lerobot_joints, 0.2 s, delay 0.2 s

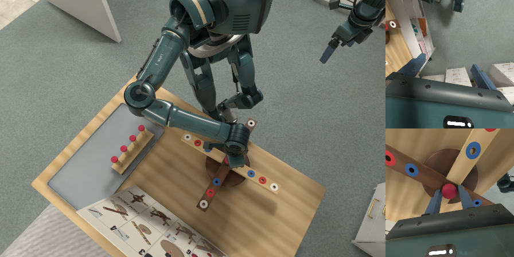R joints 82 63 -91 102 -95 82 152, 453 -324 89, 1 1 -100, -92 40 -1, 41. L joints 110 36 -84 106 -69 102 -107, 398 124 312, 0 0 -100, 0 100 0, 110. Torso joints 381. Base. Camera 606 -571 965, -34 21 -91, 56 83 -2
{"right_j1.pos": 82.4, "right_j2.pos": 63.0, "right_j3.pos": -91.0, "right_j4.pos": 101.6, "right_j5.pos": -95.0, "right_j6.pos": 82.4, "right_j7.pos": 152.4, "right_grip.pos": 37, "left_j1.pos": 110.4, "left_j2.pos": 36.4, "left_j3.pos": -84.1, "left_j4.pos": 106.1, "left_j5.pos": -68.8, "left_j6.pos": 102.3, "left_j7.pos": -107.0, "left_grip.pos": 100, "t1.pos": 380.8, "forward.pos": 0.0, "left.pos": 0.0, "turn_left.pos": 0.0}

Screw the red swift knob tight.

{"right_j1.pos": 84.2, "right_j2.pos": 63.2, "right_j3.pos": -93.1, "right_j4.pos": 101.9, "right_j5.pos": -94.3, "right_j6.pos": 81.9, "right_j7.pos": 109.3, "right_grip.pos": 37, "left_j1.pos": 110.5, "left_j2.pos": 36.3, "left_j3.pos": -84.0, "left_j4.pos": 106.0, "left_j5.pos": -68.7, "left_j6.pos": 102.4, "left_j7.pos": -107.0, "left_grip.pos": 100, "t1.pos": 379.7, "forward.pos": 0.0, "left.pos": 0.1, "turn_left.pos": 0.0}
